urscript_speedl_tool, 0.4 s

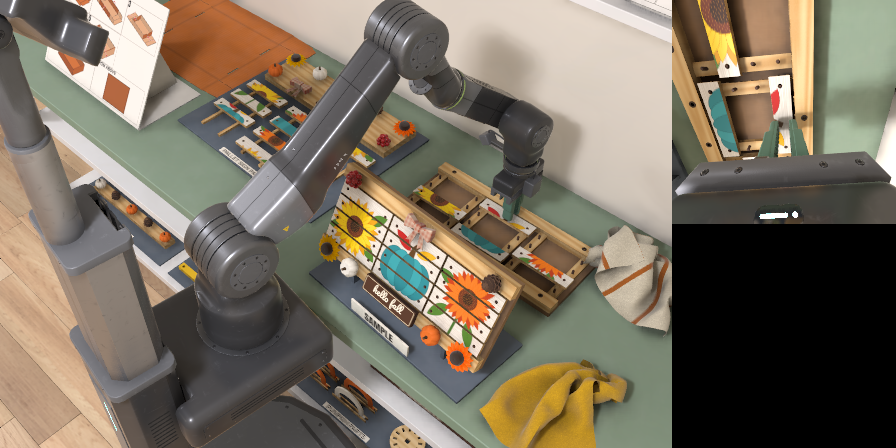R 339 1180 1130, 1 100 -1, 70 0 72, 14. Base. Camera 1229, -1 73 68, 100 2 0

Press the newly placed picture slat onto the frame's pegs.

speedl(in_tool([-0.001, 0.000, 0.019, 0.00, 0.00, 0.00]), a=5)
rq_move(223)
set_base([0.000, 0.000, 0.000])
